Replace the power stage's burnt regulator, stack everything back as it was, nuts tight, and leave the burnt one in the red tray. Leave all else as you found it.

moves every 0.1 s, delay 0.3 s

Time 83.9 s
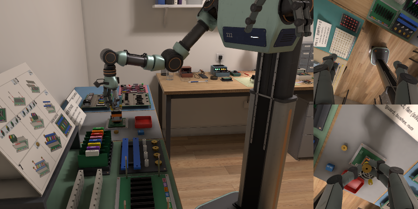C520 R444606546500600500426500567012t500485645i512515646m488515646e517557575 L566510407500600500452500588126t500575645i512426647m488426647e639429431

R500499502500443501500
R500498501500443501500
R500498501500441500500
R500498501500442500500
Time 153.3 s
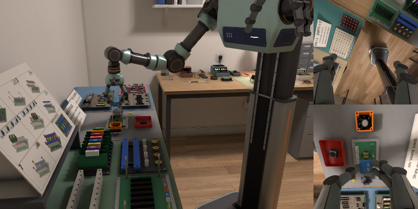C520 R448606553501600500401501489024t500479645i512520646m488520646e520559582 L566510407500600500452500588126t500575645i512426647m488426647e639429431

R501518500
R500507501
R501501501
hold
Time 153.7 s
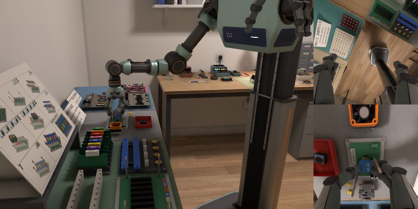C520 R448622553501600500401501489024t500479645i512520646m488520646e522561580 L566510407500600500452500588126t500575645i512426647m488426647e639429431

hold
hold
hold
hold
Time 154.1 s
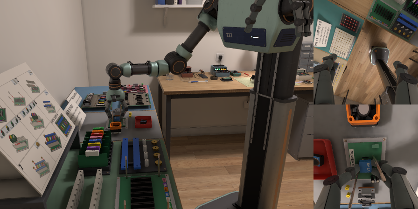C520 R448624553500600500401500489024t500479645i512520646m488520646e523561580 L566510407500600500452500588126t500575645i512426647m488426647e639429431

R501498500
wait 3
R500502500
R500505500
R501506500
R501505501
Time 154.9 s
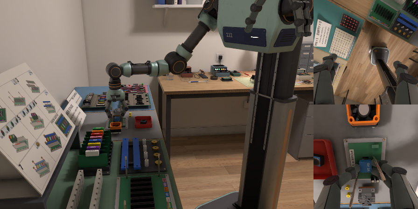C520 R448623553500600500401500489024t500479645i512520646m488520646e523561580 L566510407500600500452500588126t500575645i512426647m488426647e639429431

hold
hold
hold
R501500500t500504499i500497499m500497499
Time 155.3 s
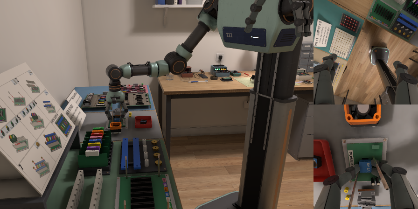C520 R448626553500600500401500489024t500479645i512520646m488520646e522561579 L566510407500600500452500588126t500575645i512426647m488426647e639429431

Rt500501500i500499500m500499500
Rt500498500i500502500m500502500
R501499501t500497500i500503500m500503500
R501498501t500496500i500504500m500504500
R501497501t500493500i500508500m500508500
R501492500t500485500i500515500m500516500
R501484501t500483500i500518500m500518500
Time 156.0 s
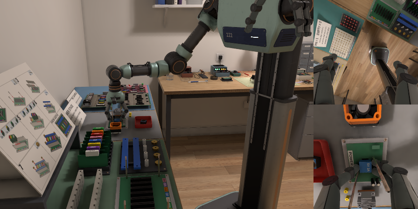C520 R448626553500600500401500489029t500476646i512522646m488522647e522561579 L566510407500600500452500588126t500575645i512426647m488426647e639429431

R501471501
R500460501
R500454501
R500456503
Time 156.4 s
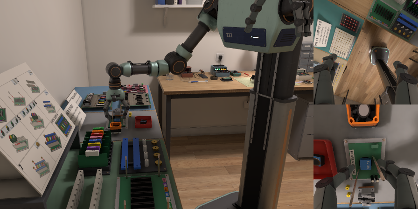C520 R448622553500600500401500489059t500461646i512537647m488537647e523561580 L566510407500600500452500588126t500575645i512426647m488426647e639429431

R500469512500501500500
R498483524
R496495537
R495501547
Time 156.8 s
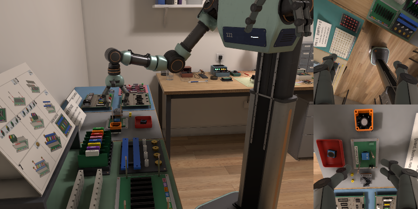C520 R448604553500600500401500489068t500457646i512542647m488542647e521559583 L566510407500600500452500588126t500575645i512426647m488426647e639429431

R495509549499501499500
R496517543
R497529528500501500500
R499537513
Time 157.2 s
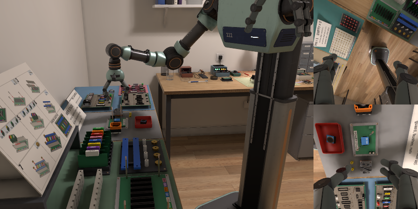C520 R446603569500600500401500490068t500457646i512542647m488542647e520557595 L566510407500600500452500588126t500575645i512426647m488426647e639429431

R501532504
R501520500
R501508500
hold
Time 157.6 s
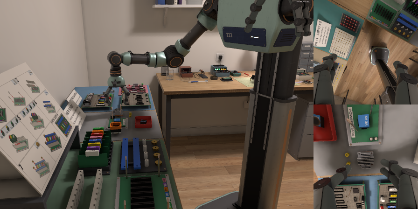C520 R446616580501600500400501491068t500457646i512542647m488542647e522556602 L566510407500600500452500588126t500575645i512426647m488426647e639429431

hold
hold
R501504500t500504500i500496500m500496500
R501511500t500505500i500495500m500495500
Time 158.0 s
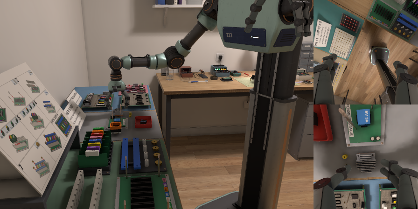C520 R446619580501600500400501491068t500457646i512542647m488542647e522557600 L566510407500600500452500588126t500575645i512426647m488426647e639429431

R501516500t500505500i500495500m500495500
R501517500t500505500i500495500m500495500
R501514500t500505500i500495500m500495500
R501510501t500505500i500495500m500495500
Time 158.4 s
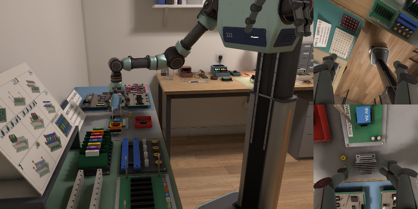C520 R446623580501600500400501491061t500460646i512539647m488539647e522557600 L566510407500600500452500588126t500575645i512426647m488426647e639429431

R501505500t500505500i500495500m500495500
Rt500505500i500495500m500495500
R501499500t500506500i500495500m500495500
R501498501t500503499i500498499m500498499
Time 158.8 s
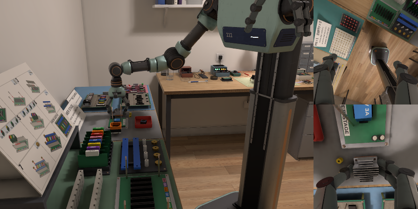C520 R446628580501600500400501491051t500466646i512534647m488533647e522558597 L566510407500600500452500588126t500575645i512426647m488426647e639429431

R501494501t500508498i500495499m500494499
R501488501t500514496i500490498m500490498
R501478500t500515496i500489498m500489498
R501468500t500515496i500488498m500488498
R501460500m500488497
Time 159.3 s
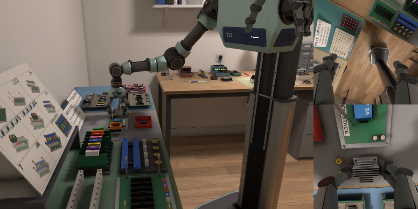C520 R446628580501600500400501491047t500468646i512532646m488532647e522558598 L566510407500600500452500588126t500575645i512426647m488426647e639429431

R501457498
R502462492
R503468483
R504479472
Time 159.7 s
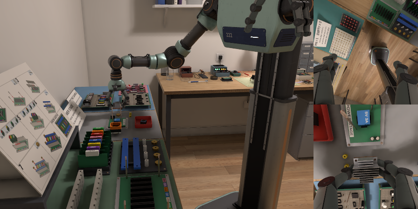C520 R446616580500600500400500491045t500469645i512531647m488531647e522557601 L566510407500600500452500588126t500575645i512426647m488426647e639429431

R506489463
R507496460
R506498461
R505499466
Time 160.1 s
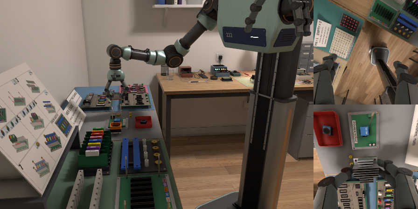C520 R446604573500600500400500491045t500469645i512531647m488531646e520556599 L566510407500600500452500588126t500575645i512426647m488426647e639429431

R505500475
R504503486
R502505494
R501504499
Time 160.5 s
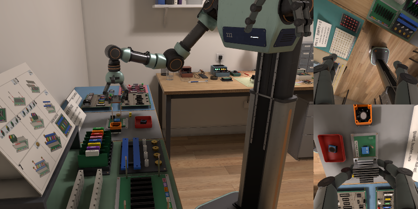C520 R448603557500600500400500491045t500469645i512531647m488531646e520559586 L566510407500600500452500588126t500575645i512426647m488426647e639429431

hold
hold
hold
R501499501
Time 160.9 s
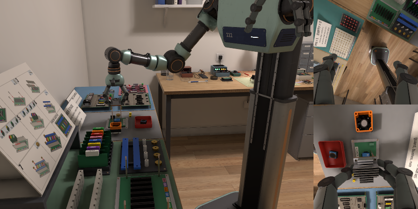C520 R448605552501600500400501491045t500469645i512531647m488531646e521559582 L566510407500600500452500588126t500575645i512426647m488426647e639429431

R501500501
R501501501
R501501502
R501501501
R501501501
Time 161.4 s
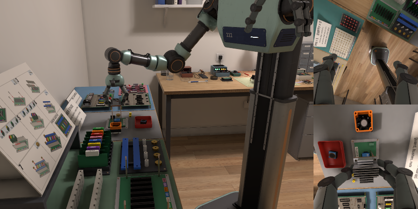C520 R448605553500600500400500491045t500469645i512531647m488531646e521559582 L566510407500600500452500588126t500575645i512426647m488426647e639429431

R501502500
R501502501
R501502501
R501503501
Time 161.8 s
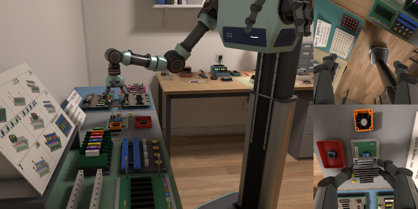C520 R448607553500600500400500491045t500469645i512531647m488531646e521560583 L566510407500600500452500588126t500575645i512426647m488426647e639429431

R501504501
R501504501
R501504501
R501504501
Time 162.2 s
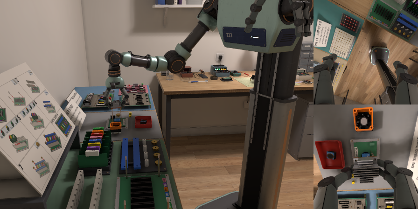C520 R448608553500600500400500491045t500469645i512531647m488531646e521560582 L566510407500600500452500588126t500575645i512426647m488426647e639429431

R501504501
R501504501
R501505501
R501505501
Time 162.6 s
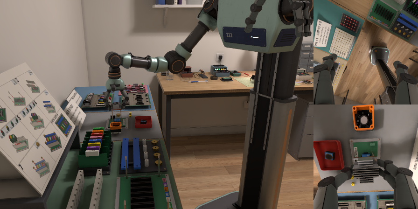C520 R448611553501600500400501491045t500469645i512531647m488531646e522560582 L566510407500600500452500588126t500575645i512426647m488426647e639429431

R501505501
R501504500
R501504500
R501504501
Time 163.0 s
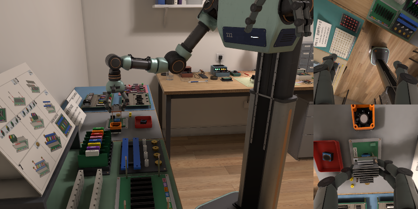C520 R448613553500600500400500491045t500469645i512531647m488531646e522560582 L566510407500600500452500588126t500575645i512426647m488426647e639429431

R501505501
R501505501
R501505501
R501504501
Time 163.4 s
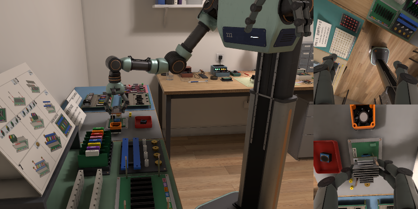C520 R448616553500600500400500491045t500469645i512531647m488531646e522561582 L566510407500600500452500588126t500575645i512426647m488426647e639429431

R501504501
R501504501
R501505500
R501505500
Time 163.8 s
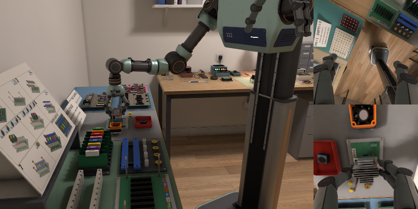C520 R448618553500600500400500491045t500469645i512531647m488531646e523561581 L566510407500600500452500588126t500575645i512426647m488426647e639429431

R501504501
R501504501
R501504501
R501504501
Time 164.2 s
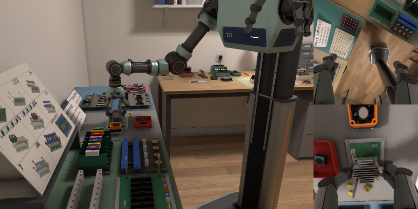C520 R448621553500600500400500491045t500469645i512531647m488531646e523561581 L566510407500600500452500588126t500575645i512426647m488426647e639429431

R501504501
R501504501
R501504501
R501503500
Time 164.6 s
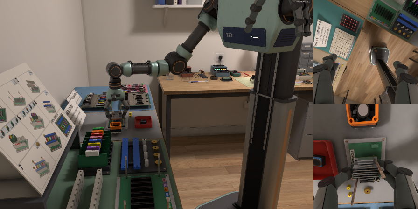C520 R448623553500600500400500491045t500469645i512531647m488531646e523561580 L566510407500600500452500588126t500575645i512426647m488426647e639429431

R501501500
hold
R501499501
hold
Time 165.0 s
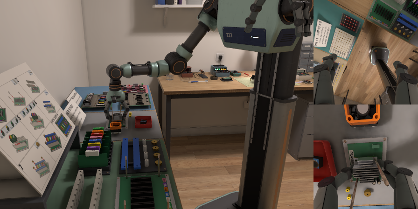C520 R448625553500600500400500491045t500469645i512531647m488531646e523561580 L566510407500600500452500588126t500575645i512426647m488426647e639429431

hold
hold
hold
R501499501
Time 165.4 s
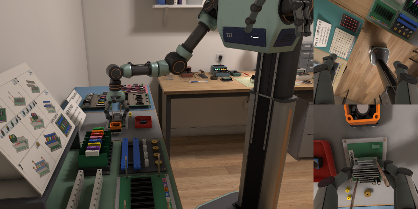C520 R448625553500600500400500491045t500469645i512531647m488531646e523561580 L566510407500600500452500588126t500575645i512426647m488426647e639429431

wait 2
Rt500507499i500494499m500494499
R501498501t500499500i500499500m500499500
Rt500498500i500502500m500501500
R501497501t500498500i500503500m500503500
R501492501t500497500i500504500m500504500
R501484501t500492500i500507500m500508500
R501472500m500506500
R501462500
R500456500
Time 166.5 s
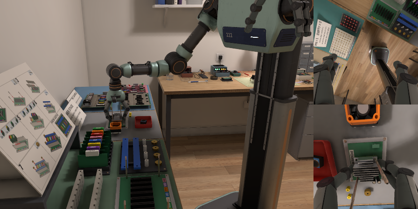C520 R448624553501600500400501491051t500466646i512534647m488534647e523561580 L566510407500600500452500588126t500575645i512426647m488426647e639429431

R501459498
R502470490
R504484479
R506495465500501500500
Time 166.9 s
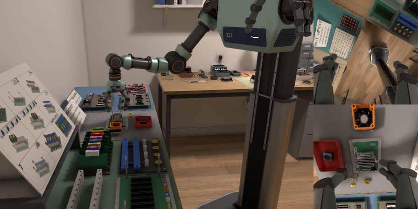C520 R448610553500600500400500491063t500459646i512540647m488540647e522560582 L566510407500600500452500588126t500575645i512426647m488426647e639429431

R506500455
R507506454500501500500
R507512457500501500500
R506523470
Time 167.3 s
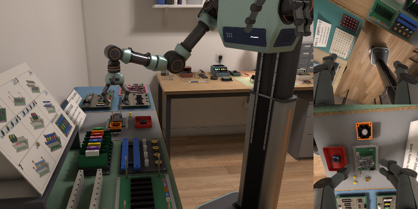C520 R449602544500600500400500491064t500459646i512540647m488540647e521559576 L566510407500600500452500588126t500575645i512426647m488426647e639429431

R503532483
R501528494
R501519499
R501508501
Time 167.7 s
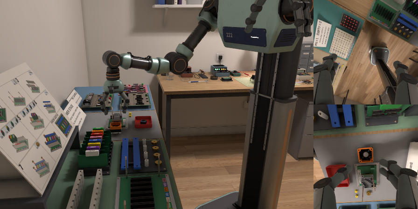C520 R451608527501600500400501493064t500459646i512540647m488540647e522558562 L566510406500600500452500588126t500575645i512426647m488426647e639429431

R501503502
hold
hold
R501504501t500504500i500496500m500496500
